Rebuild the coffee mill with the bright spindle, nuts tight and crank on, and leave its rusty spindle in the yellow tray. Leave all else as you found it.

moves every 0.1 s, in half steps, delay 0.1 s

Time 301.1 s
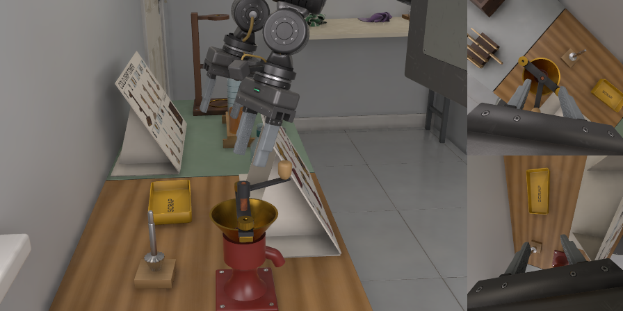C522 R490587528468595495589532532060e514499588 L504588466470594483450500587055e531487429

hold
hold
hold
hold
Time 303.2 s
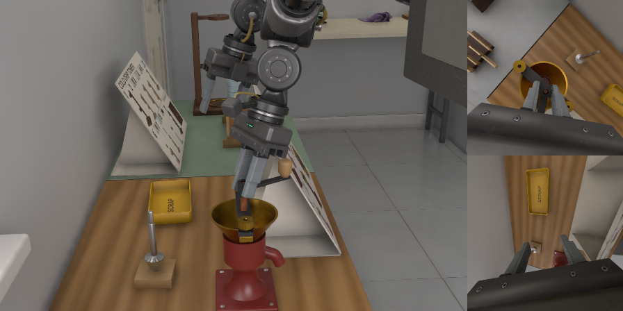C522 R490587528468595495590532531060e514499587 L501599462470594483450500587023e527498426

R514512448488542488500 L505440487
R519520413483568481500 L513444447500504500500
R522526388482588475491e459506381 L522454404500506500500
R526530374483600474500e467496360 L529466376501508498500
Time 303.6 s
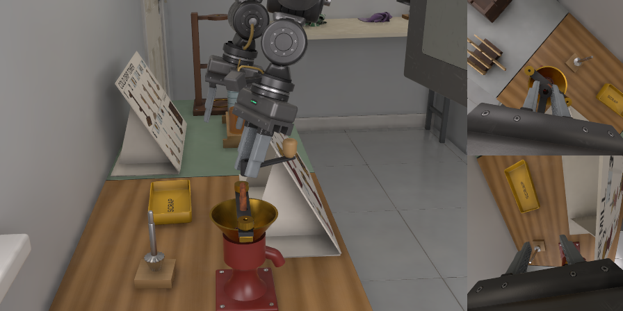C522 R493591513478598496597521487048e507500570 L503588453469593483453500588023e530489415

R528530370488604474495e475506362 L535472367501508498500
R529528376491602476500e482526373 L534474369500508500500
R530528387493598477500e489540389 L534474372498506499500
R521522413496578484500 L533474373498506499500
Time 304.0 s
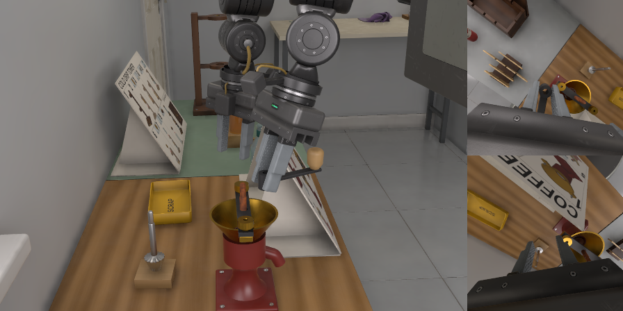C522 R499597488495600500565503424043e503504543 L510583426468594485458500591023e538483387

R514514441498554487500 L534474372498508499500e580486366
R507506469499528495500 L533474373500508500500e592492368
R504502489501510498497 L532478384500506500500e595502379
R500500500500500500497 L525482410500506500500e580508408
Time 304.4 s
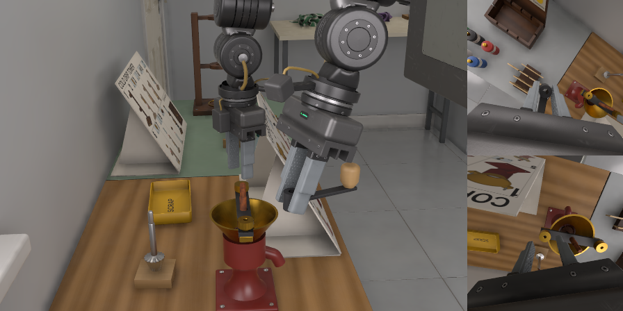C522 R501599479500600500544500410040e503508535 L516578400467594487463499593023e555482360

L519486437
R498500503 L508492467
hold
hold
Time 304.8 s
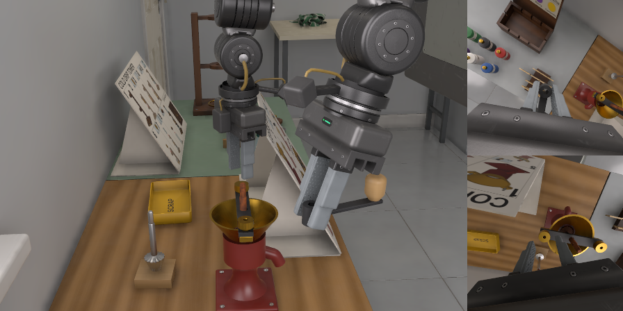C522 R501600479500600500544500410040e503508536 L519576391467594488464500593023e564483351

hold
hold
hold
hold
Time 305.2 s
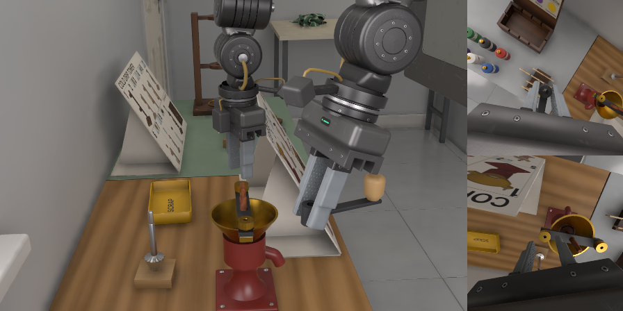C522 R501599479500600500544500410040e503508536 L519576391467594488464500593023e564483351

hold
R502516501500492500500
R503532502500484500500
R503536502500486500500
R502526501
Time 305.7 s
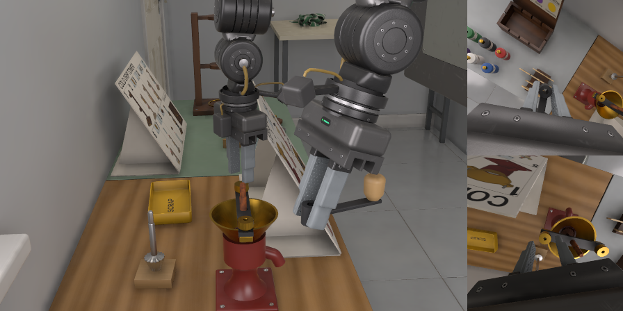C522 R501604480500600500551500414040e502511535 L519576391467594488464500593023e563483351

R500516500
R500508500500500500460
R502504501
hold
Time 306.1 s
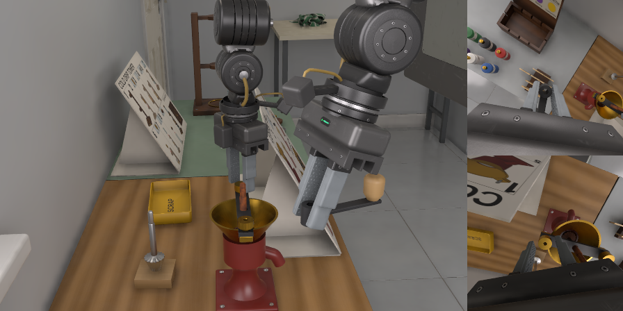C522 R501607480500600500552500414027e502513535 L519576391467594488464500593023e563483351

hold
R502500501500492500500
R502500501500450500500
R502500501500404500500e503478495
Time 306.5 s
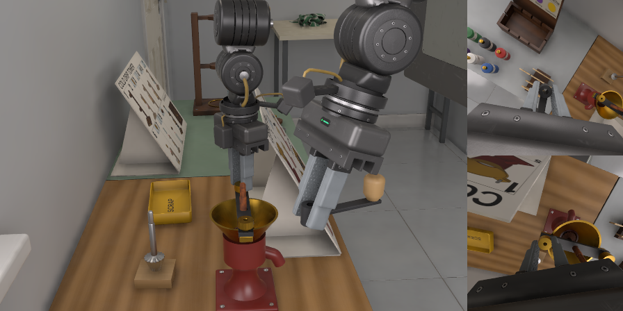C522 R501607480500600500556500417025e502512535 L518576391467594488464500593023e563483351

R502500501500380500500
R502500501500374500500
R502500501500374500500e506470490
R502500501500374500500
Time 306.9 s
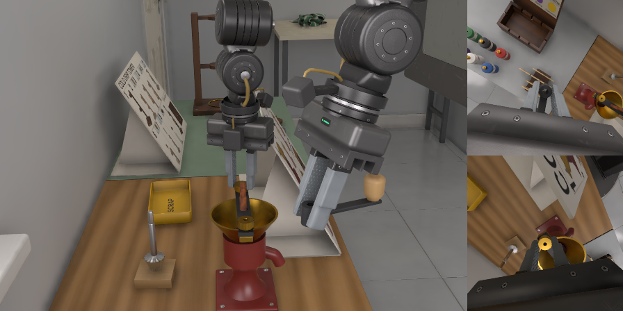C522 R501607480500600500599500486025e503507533 L519576391467594488464500593023e563483351

R500500500500374500500
R500500500500374500500
R500500500500376500500e509474480
R500500500500374500500
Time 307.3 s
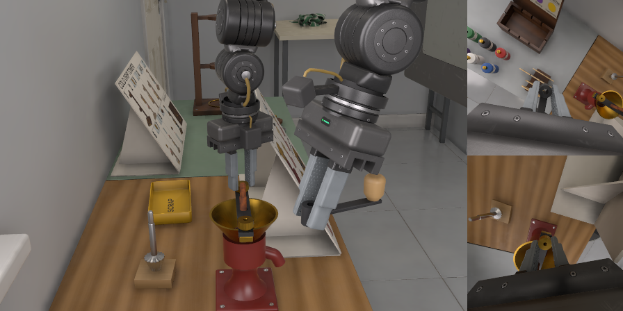C522 R501607480500600500573500568025e505502530 L519576391467594488464500593023e564483351

R500500500502374501500
R500500500502374501500
R500500500500374500500e504490493
R500500500500374500500e500500500
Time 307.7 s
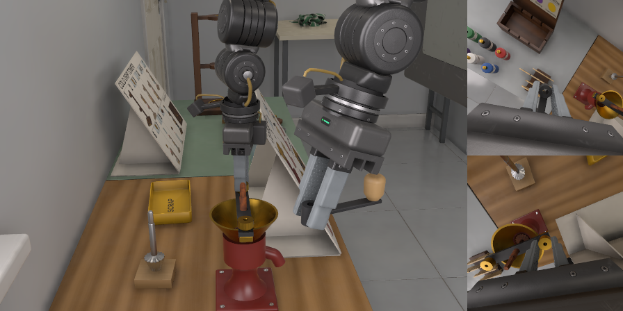C522 R501607480500600500492500600025e506498528 L519576391467594488464500593023e564483351

R500500500500376500500
R500500500500374500500e499502502
R500500500500374500500
R500500500500374500500e499504502
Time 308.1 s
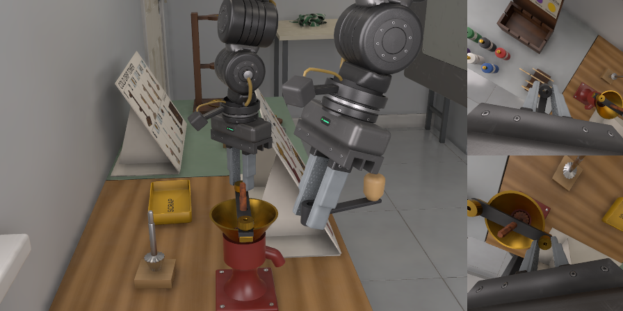C522 R501607480500600500418500557025e506497528 L519576391467594488464500593023e564483351

R500500500500376500500e499502502
R500500500500374500500e498504503
R500500500500374500500
R500500500500376500500e500500500
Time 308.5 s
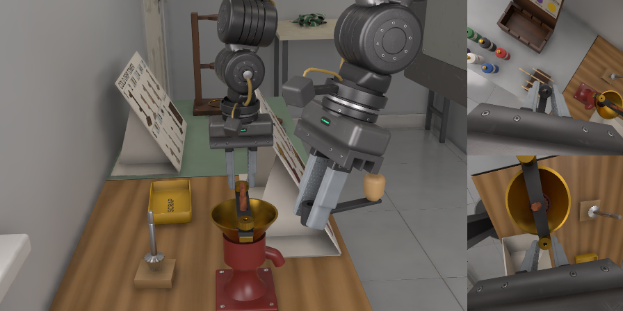C522 R501607480500600500404500471025e506497528 L519576391467594488464500593023e564483351

R500500500500374500500e500502500
R500500500500374500500
R500500500500374500500
R500500500500382500500
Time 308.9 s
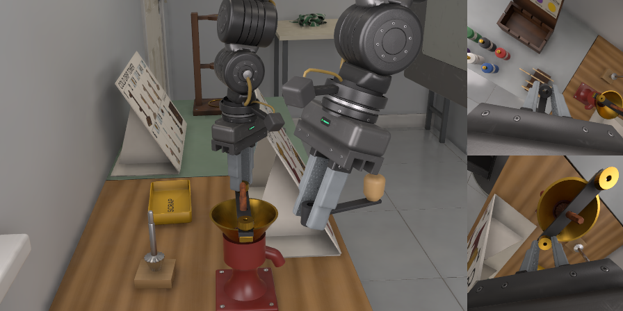C522 R501606480500600500462500408025e507496526 L519576391467594488464500593023e564483351

R500500500500424500500
R500500500500470500500
hold
hold
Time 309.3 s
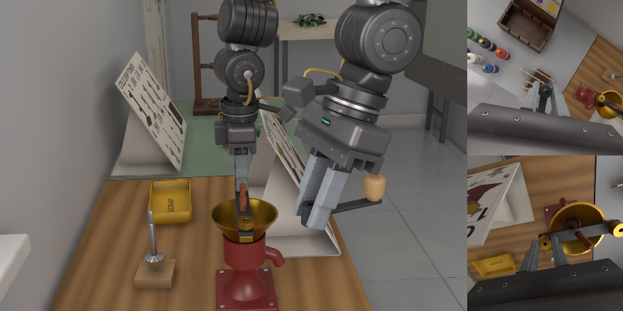C522 R501606480500600500506500400025e508494525 L519576391467594488464500593023e564483351

hold
R500502500500500500510
R500502500500500500509
hold
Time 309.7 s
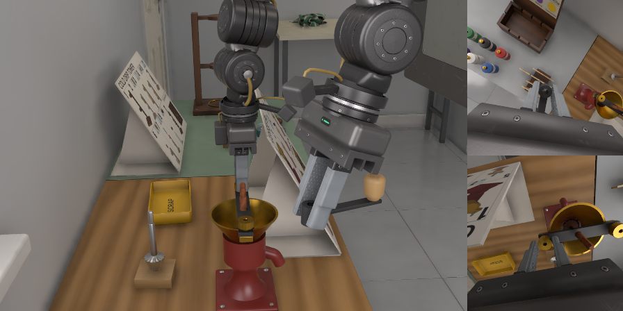C522 R501607480500600500506500400034e508494525 L519576391467594488464500593023e564483351

hold
R502500501502528501500
R502500501500574500500
R500500500500612500500
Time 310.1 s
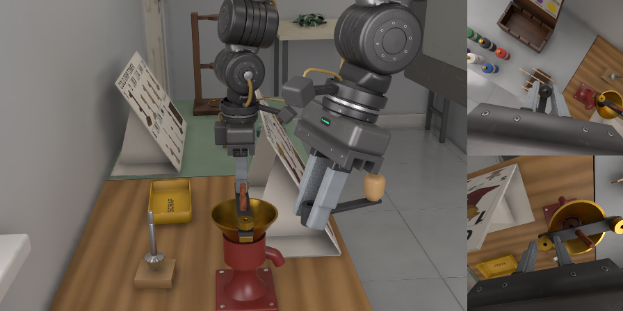C522 R501607479500600500484500401034e507495526 L519576391467594488464500593023e564483351

R499500502500624500500
R500500500500624500500e491522515
R502500501499626502500
R500500500499626502500
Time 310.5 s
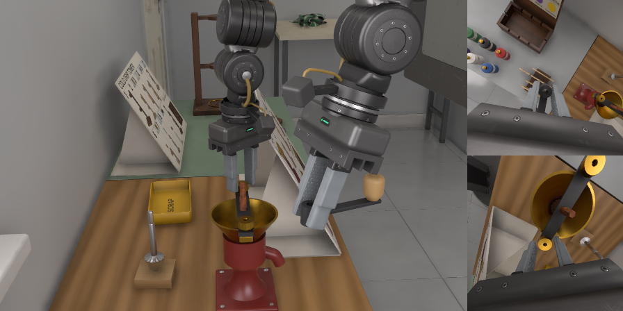C522 R501607480500600500413500451034e505500530 L518576391467594488464500593023e564483351

R500500500500626500500
R500500500500626500500
R502500501500626500500e494522510
R500500500500624500500
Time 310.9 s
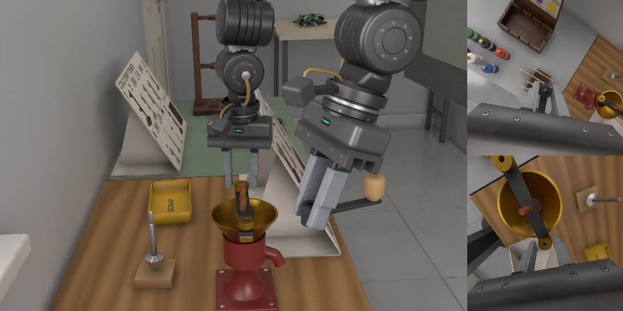C522 R501607480500600500407500537034e503506533 L518576391467594488464500593023e564483351

R501500498500626500500
R502500501500628500500
R500500500500626500500
R500500500500624500500e497522505
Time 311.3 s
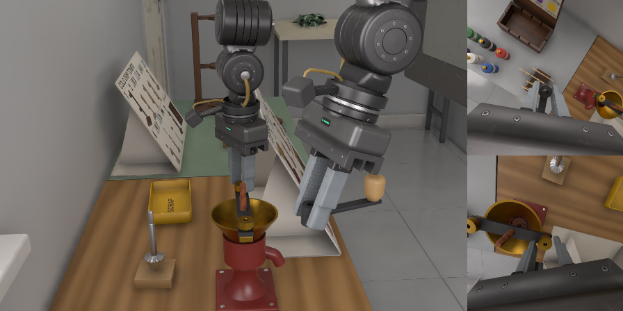C522 R501607480500600500471500596034e502512535 L519576391467594488464500593023e564483351

R500500500500624500500e500498500
R500500500500626500500
R502500501500626500500e501496498
R502500501500626500500e501494498
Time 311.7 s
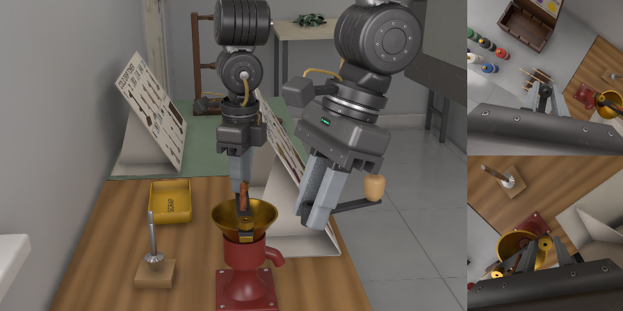C522 R501607480500600500557500582034e502513535 L519576391467594488464500593023e564483351

R500500500500624500500
R500500500500624500500e500500500
R499500502500624500500
R500498500500598500466e499504502
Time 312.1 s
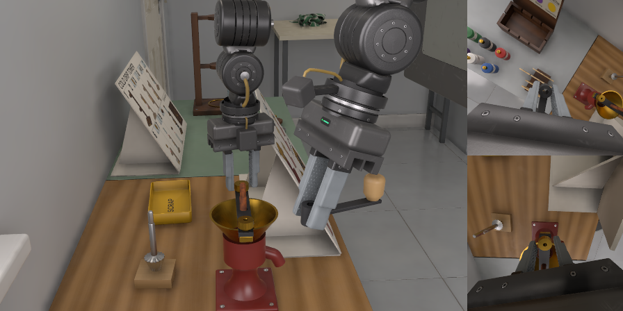C522 R501607480500600500600500507034e502513535 L519576391467594488464500593023e564483351

R502500501500552500500
R500500500
hold
hold
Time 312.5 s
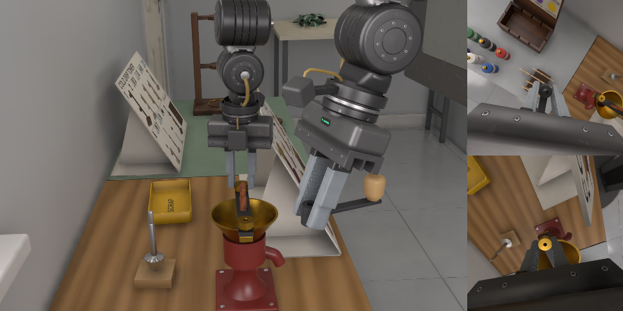C522 R501607480500600500599500484024e502513535 L519576391467594488464500593023e563483351

hold
R500500500500472500500
R500500500501426498500
R500500500501390498500
R500500500500376500500e505476487
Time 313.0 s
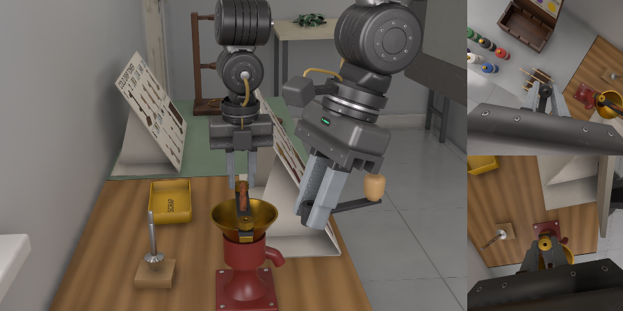C522 R501607480500600500596500528024e502512535 L519576391467594488464500593023e563483351

R500500500500374500500
R500500500500374500500
R500500500500374500500e507472483
R500500500500374500500
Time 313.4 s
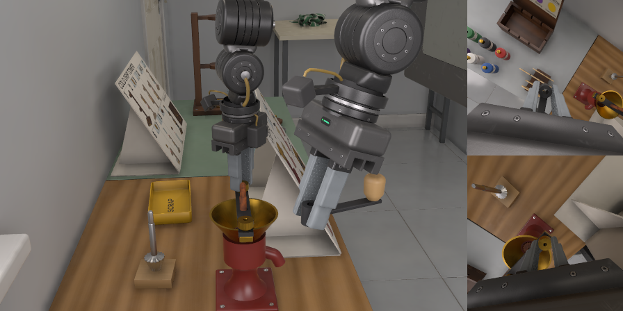C522 R501607480500600500538500592024e503506532 L519576391467594488464500593023e564483351

R500500500500374500500
R500500500500374500500
R500500500500374500500e510470483
R500500500500374500500
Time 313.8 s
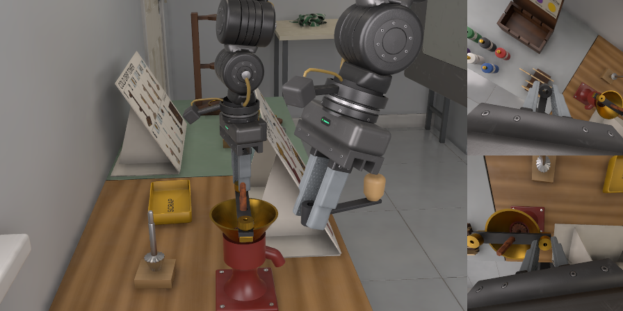C522 R501607480500600500451500587024e505500530 L519576391467594488464500593023e564483351

R500500500500374500500
R500500500500372500500e503492495
R500500500500374500500
R500500500500372500500e499502502
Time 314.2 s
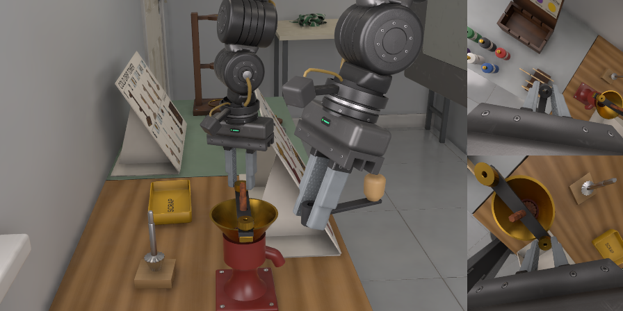C522 R501607480500600500401500517024e506497527 L518576391467594488464500593023e564483351

R500500500500374500500
R500500500500374500500e498504503
R500500500500372500500e497506505
R500500500500374500500e498504503
